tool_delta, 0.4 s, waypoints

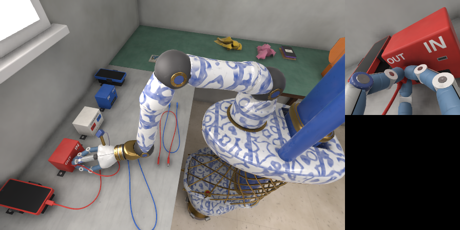R -322 597 264, -97 15 -18, 5 90 44, 4, tips 0 -6 144, 8 7 147, -9 11 146. Base. Camera 1447, 4 76 64, 100 -5 0

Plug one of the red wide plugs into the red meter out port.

R499501501501500500496t500503498i498498499m504496498 B499500500
